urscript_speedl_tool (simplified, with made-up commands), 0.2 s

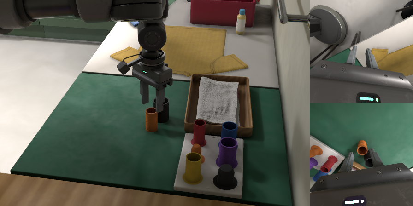R -12 627 1005, -1 100 0, -68 0 73, 48. L -285 534 1482, 0 100 0, 79 0 61, 27. Camera 716, 0 53 85, 100 1 0

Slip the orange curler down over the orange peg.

right: speedl(in_tool([0.001, 0.006, 0.002, 0.00, 0.00, 0.00]), a=5)
right: rq_move(144)
left: speedl(in_tool([0.000, 0.000, 0.000, 0.00, 0.00, 0.00]), a=5)
left: rq_move(192)
